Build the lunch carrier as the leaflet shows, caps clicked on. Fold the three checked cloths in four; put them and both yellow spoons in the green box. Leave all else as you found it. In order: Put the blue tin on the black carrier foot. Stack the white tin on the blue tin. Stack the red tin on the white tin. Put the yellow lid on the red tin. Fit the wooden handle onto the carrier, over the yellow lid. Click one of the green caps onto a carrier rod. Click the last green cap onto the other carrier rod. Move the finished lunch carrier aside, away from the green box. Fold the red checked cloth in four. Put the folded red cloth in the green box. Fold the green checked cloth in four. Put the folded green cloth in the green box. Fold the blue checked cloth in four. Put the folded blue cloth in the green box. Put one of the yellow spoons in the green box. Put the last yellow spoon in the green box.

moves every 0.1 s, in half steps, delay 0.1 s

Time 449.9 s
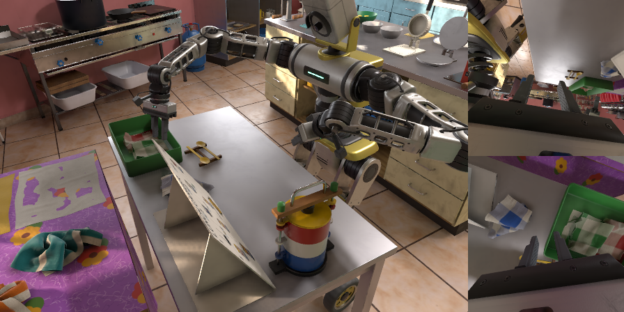C534 R431657512489597480413501549031e475593583 L548641478473571566407500463048e630614418

R517520440489468502500
R517520440490468504500
R519520439490470504500
R518524442490472504500
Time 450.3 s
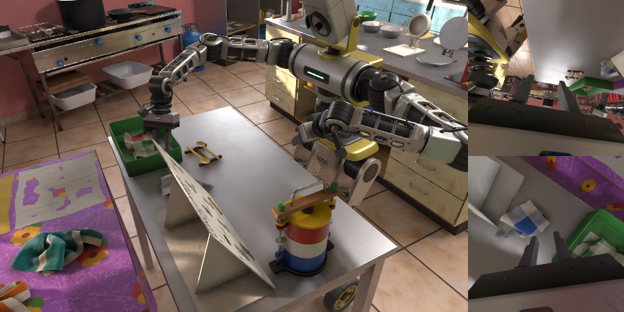C534 R435662498494596471403501526031e475598576 L548641478473571566407500462048e630614418

R516526446490472504500
R512530448492476503500
R511536450496482500500
R510538456497488499500
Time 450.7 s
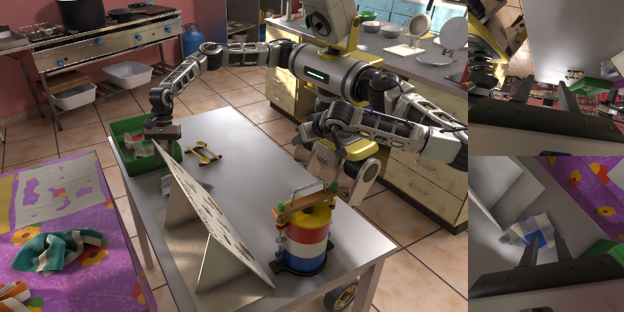C534 R438668486498593464400500505031e475604567 L548641478473571566407500462048e630614418

R507536462497492499500
R505528471498494501500
R503518482498496501500
R502508492
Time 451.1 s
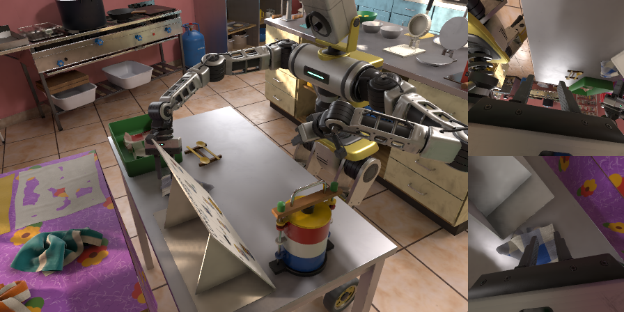C534 R440675478501593463400501498031e478611557 L548641478473571566407500462048e630614418

hold
hold
R498500501
R497502499
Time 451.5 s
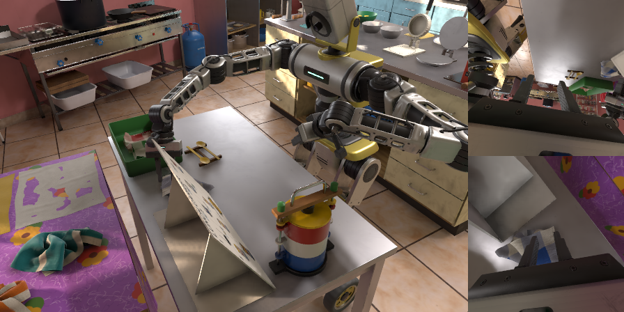C534 R440676477501593462400500497031e478612556 L548641478473571566407500463048e630614418

R499506498
R501512497
R501522494
R501530494501498502500
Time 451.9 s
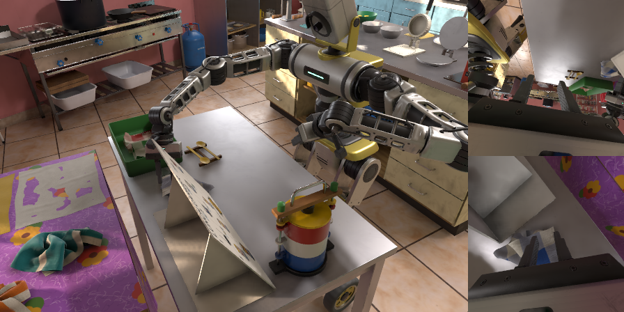C534 R440678476501593462400500497031e479613556 L548641478473571566407500462048e630614418

R503534493
R501534494
R502528496
R503522498
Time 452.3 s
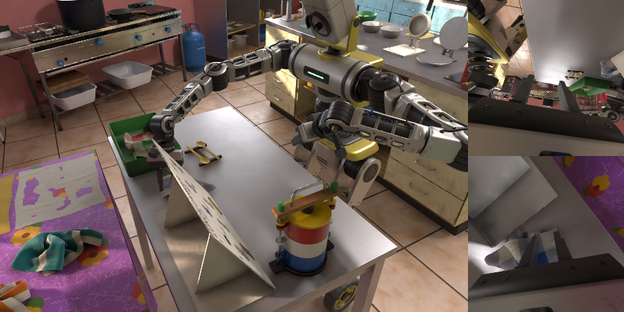C534 R440685475501593463400500496031e480617552 L548641478473571566407500462048e630614418

R502516499
R500512500
R500506500500500500497
hold
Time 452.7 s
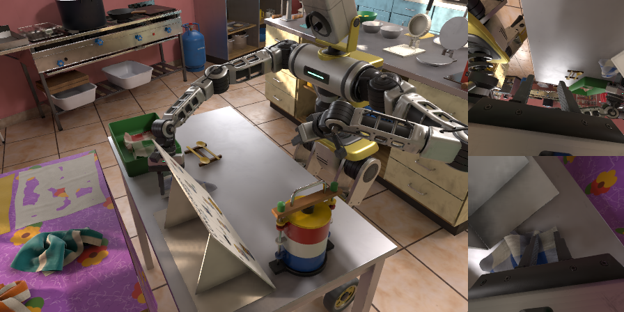C534 R440689475501593463400500496031e481619551 L548641478473571566407500462048e630614418

hold
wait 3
R500500500500500500503
R499502498
R499504498
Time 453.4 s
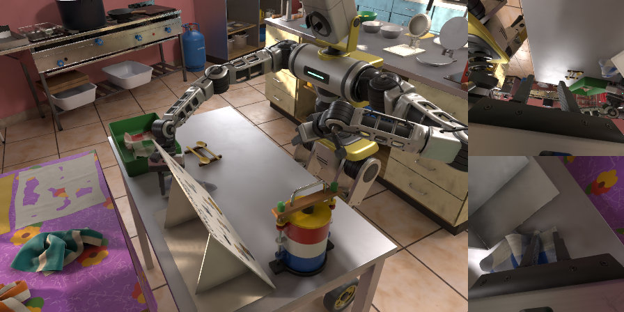C534 R440689475501593463400500496031e481619551 L548641478473571566407500462048e630614418

R502504499500500500497
R500502500500500500490
R499502498500500500490
R501502497500500500504
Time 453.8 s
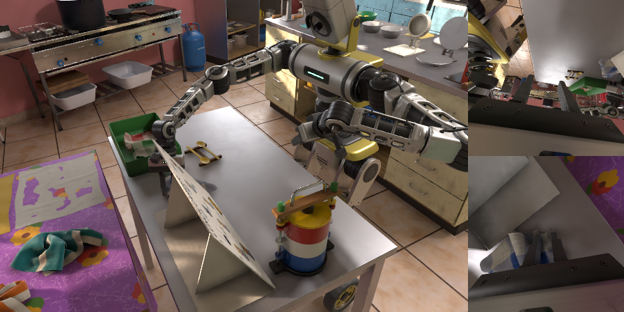C534 R440689474501593463400500496021e482620551 L548641478473571566407500462048e630614418

R502502499
R500504500500500500497
hold
hold
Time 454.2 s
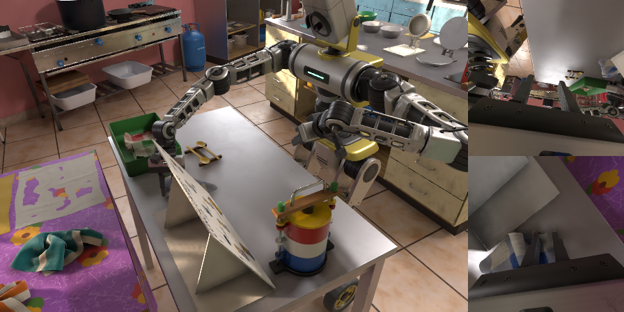C534 R440689474501593463400500496025e482620550 L548641478473571566407500462048e630614418

R499504498
R499506498500500500495
hold
hold
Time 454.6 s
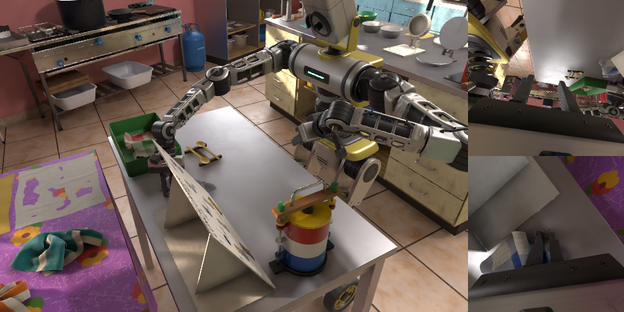C534 R440690474501593462400500496013e482620550 L548641478473571566407500462048e630614418

hold
R500506500500500500496
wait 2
R500508500
R500508500502500499497
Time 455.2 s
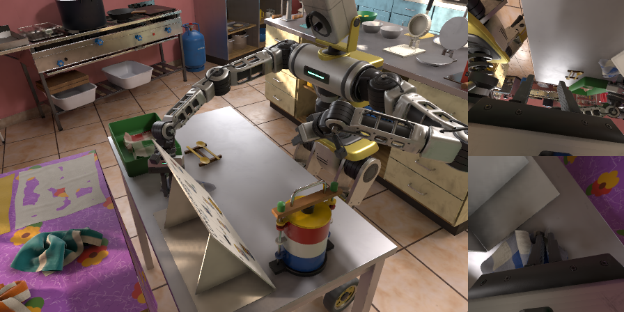C534 R440690474501593462400500496010e482621550 L548641478473571566407500462048e630614418

hold
R500500500500500500504
hold
hold
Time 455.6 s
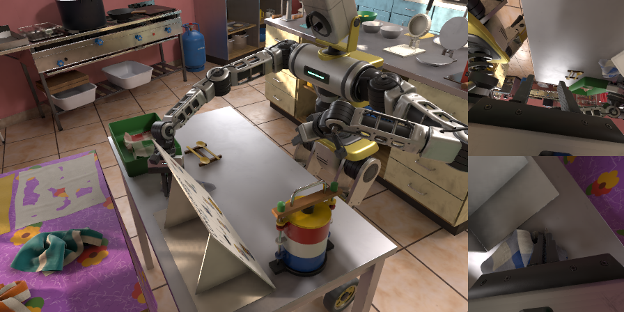C534 R440689474501593462400500496006e482621549 L548641478473571566407500462048e630614418

hold
hold
R500502500500500500495
hold
hold
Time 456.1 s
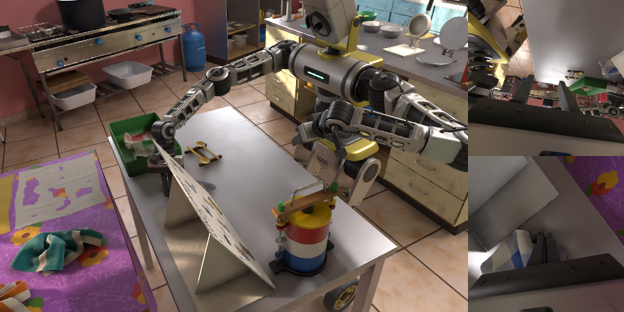C534 R440690474501593462400500496002e482621550 L548641478473571566407500462048e630614418

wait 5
R500496500
R498490501
R498480504
R499472506
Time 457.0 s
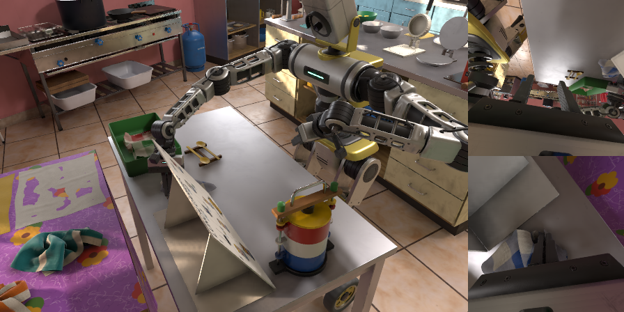C534 R440689474501593462400500496002e482620550 L548641478473571566407500462048e630614418

R500464507502500499500
R501460509
R503452512502498499500
R504448514504498500500
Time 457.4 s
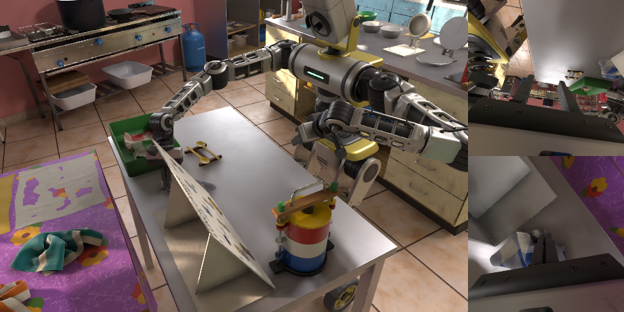C534 R440681475501593463400500496002e480615553 L548641478473571566407500463048e630614418

R505446516504498500500
R505446516504498500500
R505448516503498501500
R504452514503498501500
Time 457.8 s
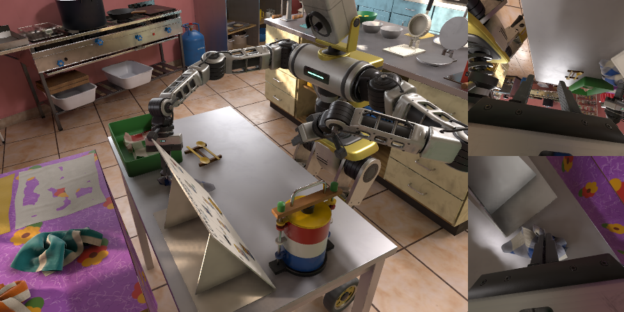C534 R441670479502594466400500495002e478608558 L548641478473571566407500463048e630614418

R504464510
R503478505502498499500
R501490502
hold
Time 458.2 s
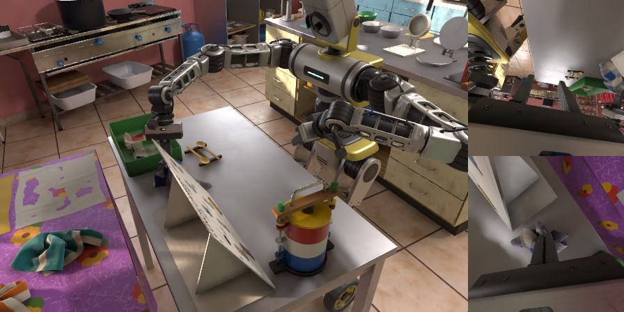C534 R442662481502594467400500493002e477603561 L548641478473571566407500462048e630614418

R500500500
hold
hold
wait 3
R502490503502500499500
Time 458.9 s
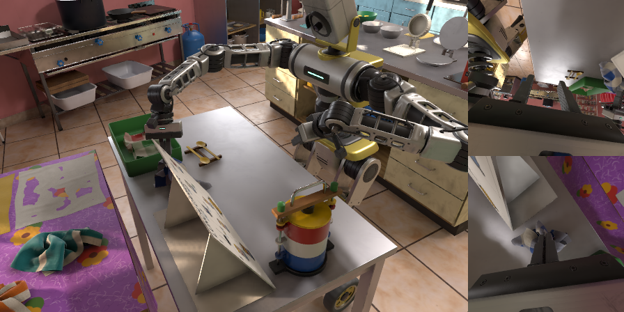C534 R442661481502595467400500493002e477603561 L548641478473571566407500463048e630614418

R505476508503498501500
R511458514506498501500
R514444519507498500500
R518434522507496500500
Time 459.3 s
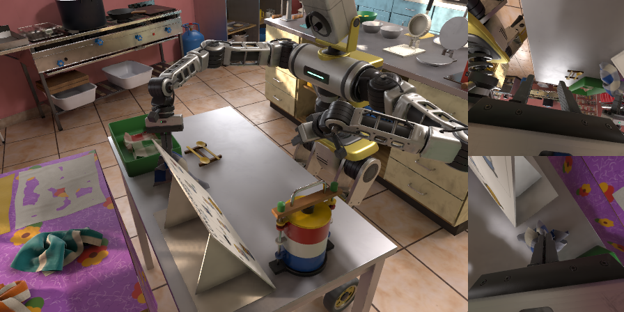C534 R443655483502595470400500492002e477600562 L548641478473571566407500463048e630614418

R520428525507496500500
R522426524510496501500
R523426521510496501500
R523426518509494499500
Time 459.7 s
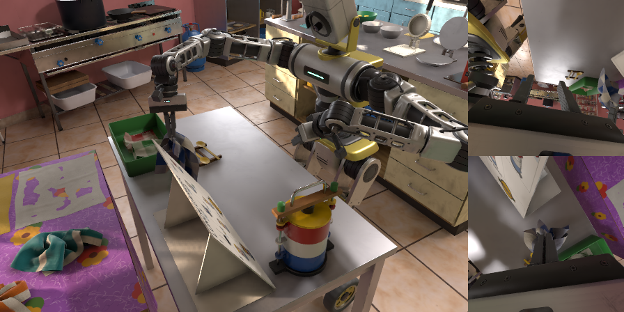C534 R448639488502597476401500489002e478591566 L548641478473571566407500463048e630614418

R526426519507492500500e514454503
R527424516508492502500
R527424516510492501500
R529426517510492501500
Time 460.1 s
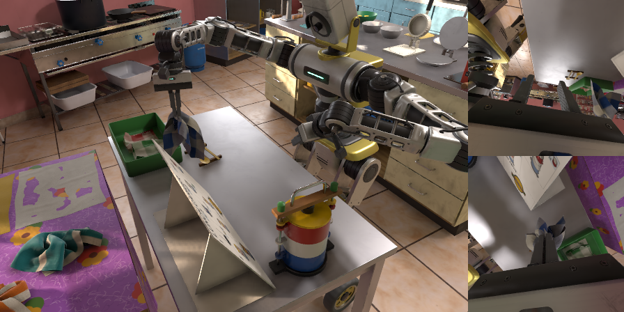C534 R454622492503598482401500484002e481581567 L548641478473571566407500463048e630614418

R535430518508492502500
R540436522508492502500
R546444525508490502500
R550448528507488500500
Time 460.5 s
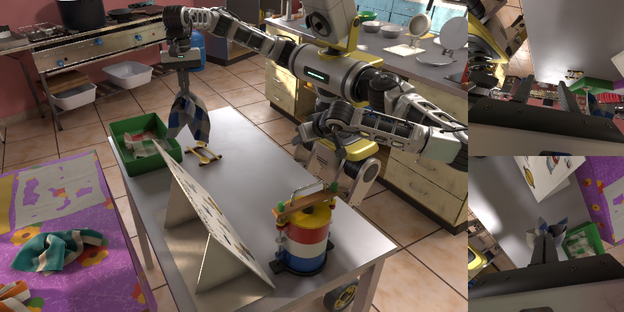C534 R462607497502599489402500478002e484573567 L548641478473571566407500463048e630614418

R554450530507486500500
R557456531508488502500
R557464531508488502500
R556476533506488501500
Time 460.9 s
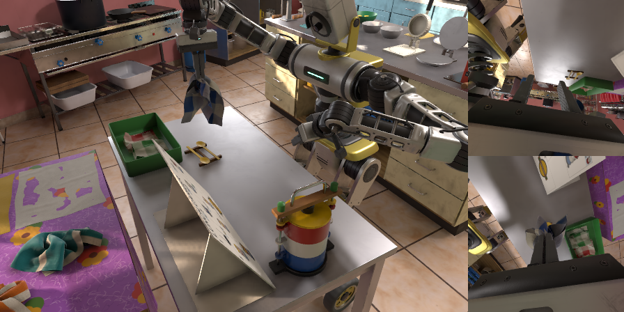C534 R474597503501600494405500469002e487567572 L548641478473571566407500463048e630614418

R557488535504490500500e507482534
R560496536506490501500
R560498536506490501500
R556502536504492500500
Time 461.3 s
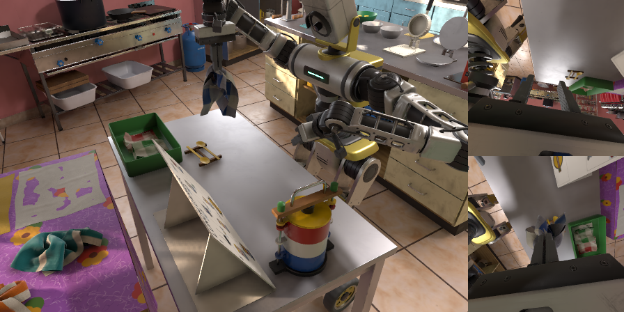C534 R487595510500600498408499461002e489563579 L548641478473571566407500463048e630614418

R550504539504492500500
R541508543503494501500
R535510544500496500500
R529512543499496498500e502502541
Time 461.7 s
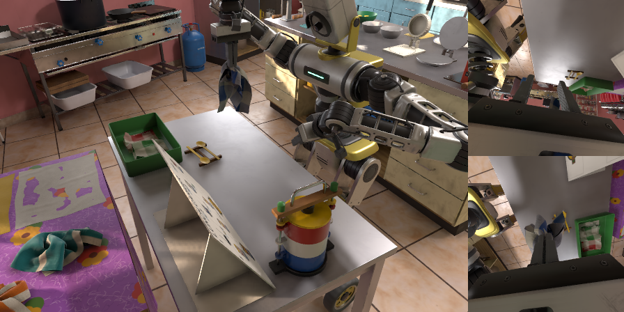C534 R497596519499600500410500457002e489563586 L548641478473571566407500463048e630614418

R524512539502496499500
R519508531502496499500
R512504519
R504502510
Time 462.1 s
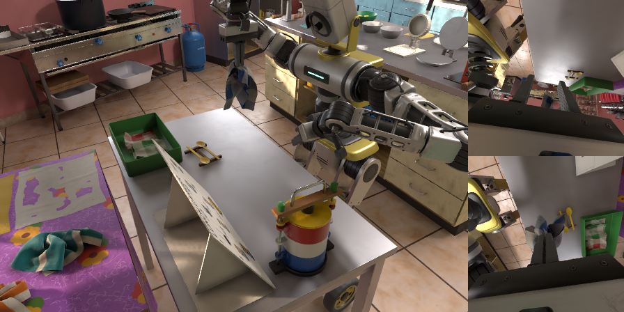C534 R502598527500600500411500454002e490564594 L548641478473571566407500462048e630614418

hold
hold
hold
hold
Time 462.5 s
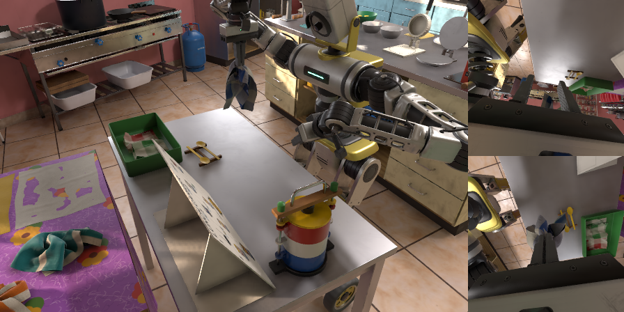C534 R502598527500600500411500454002e489564595 L548641478473571566407500462048e630614418

hold
hold
hold
hold
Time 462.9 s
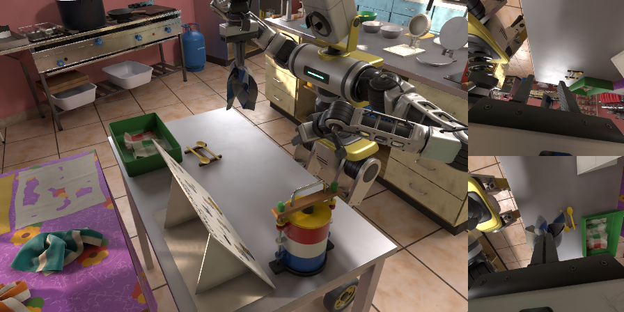C534 R502598527500600500411500455002e489564595 L548641478473571566407500462048e630614418

hold
hold
hold
hold
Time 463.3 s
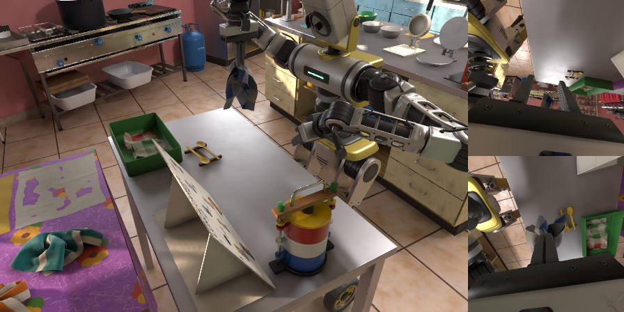C534 R502598527500600500411500455002e489564595 L548641478473571566407500463048e630614418

hold
hold
hold
hold
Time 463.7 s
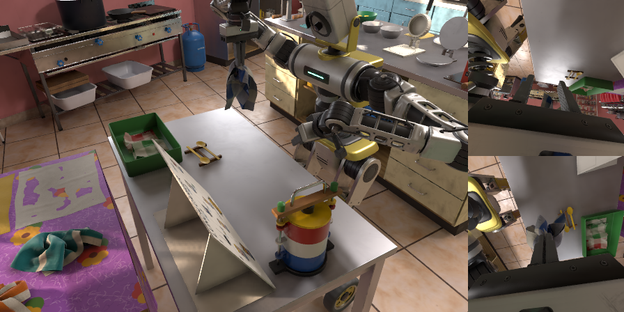C534 R502598527500600500411500454002e489564595 L548641478473571566407500463048e630614418

hold
hold
hold
hold
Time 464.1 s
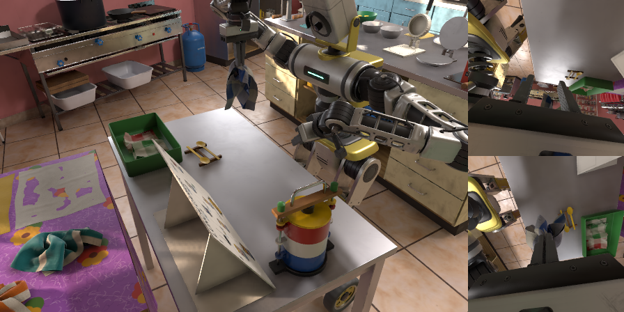C534 R502598527500600500411500454002e489564595 L548641478473571566407500463048e630614418

hold
hold
hold
R499500498500504500500 L494500506504500502500
R497500495500510500500 L486500516508498505500
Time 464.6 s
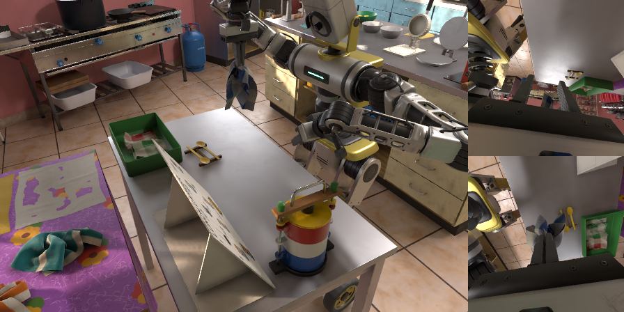C534 R502598527500600500411500454002e489564595 L548641478473571566407500462048e630614418

R492500491500516500500 L474502526513496506500
R488500489500524500500 L466502536520494509497
R487502487498528501500 L460500542524494511500
R489500486498530501500 L458500545525494510500
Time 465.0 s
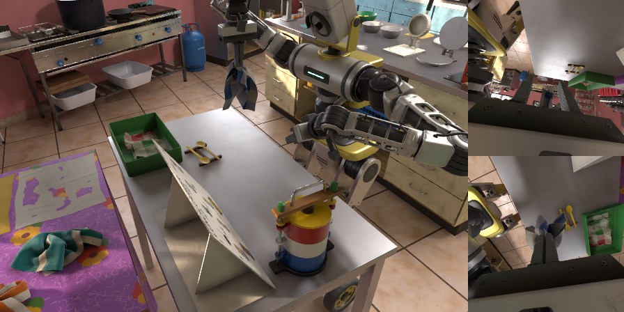C534 R501598526500600500406501466002e490563594 L543642483469562571408500460045e626617417

R487500487500530500500 L456500544524494511500
R486500485500530500500 L456502544524494511497
R489500486500528500500 L458504543521494511500
R489500486500526500500e509488492 L460504542518494510500
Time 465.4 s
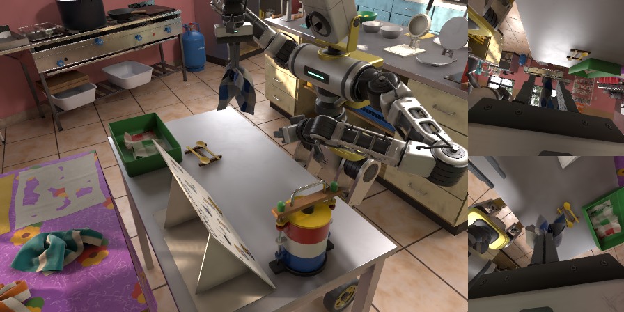C534 R498598523500600500401500488002e490562592 L533642493461546580410500456042e619624417

R490500487500526500500 L460504542518494510500e460528504
R490500487498528501500 L460504542518494510500
R490500487498526501500 L461504539516494511500
R491500489500522500500 L466506536515494509497
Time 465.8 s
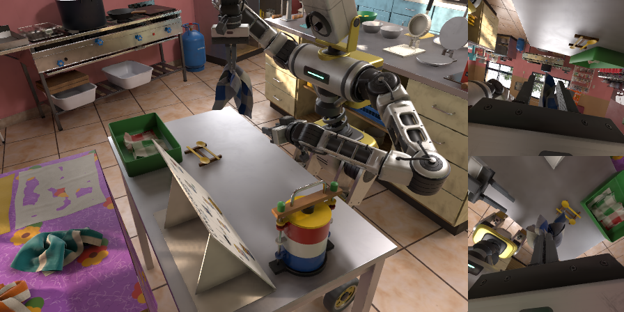C534 R496599520500600500400500509002e492560590 L524643502455531584412500453042e610631418

R495500492500516500500 L474504526511496507497
R497500495500512500500 L485502517507498503500
L493500507
hold
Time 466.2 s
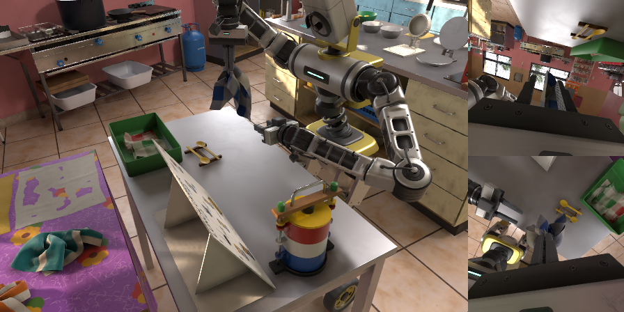C534 R494598518500600500402500522002e492560588 L519644509451521585413500450039e604637420

R500500500 L500500500
hold
hold
hold
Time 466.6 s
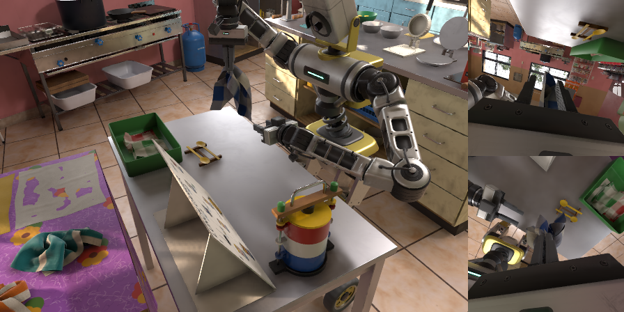C534 R494598518500600500403500522002e492560588 L518644509451521585413500450039e604637420

hold
hold
L495500508501500502500
L491500515501500502497
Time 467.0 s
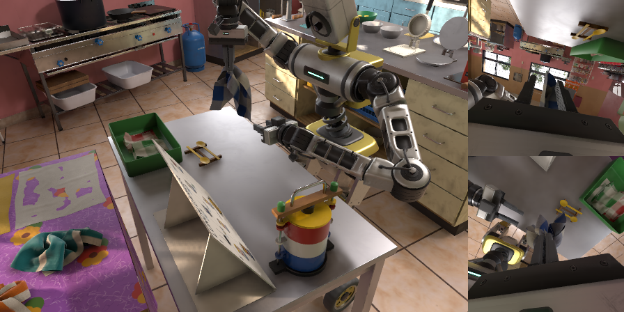C534 R494598518500600500402500522002e492560588 L518644509451521585413500450039e604637420

L482498528500502500500
L476498536500502500497
L473498540
L474500542500500500495e446492508
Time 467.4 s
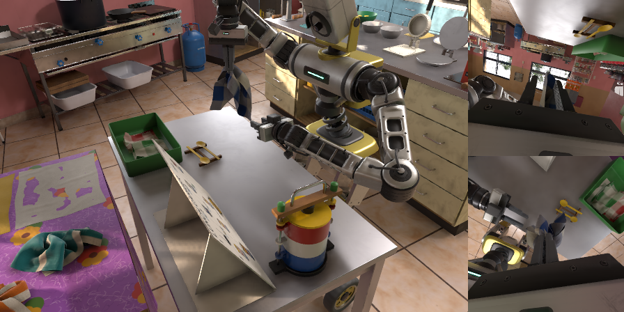C534 R494598518500600500402500522002e492560588 L515643515452521585413500451033e597638422

L478502540e449490508
L481502533500500500492e456490509
L486502523e469494507
L491500515e482498504
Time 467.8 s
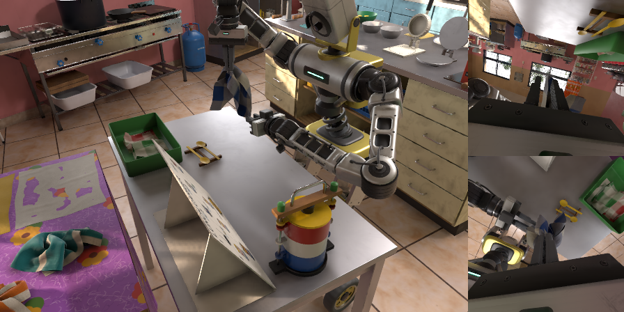C534 R494599518500600500403500522002e492560588 L510644523452521585413500451020e586637424

Le490498504
hold
L500500500
L500502500500500500491
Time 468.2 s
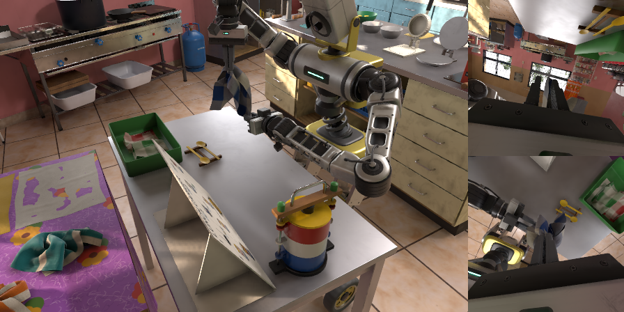C534 R494598518500600500402500522002e492560588 L509644525452520585413500451020e583636424

L500500500
hold
hold
L500500500500500500495
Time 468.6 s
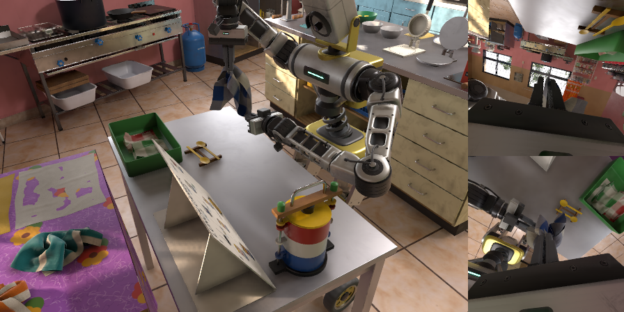C534 R494598518500600500402500522002e492560588 L509644525452520585413500451011e583636424

hold
hold
hold
L500500500500500500495
hold
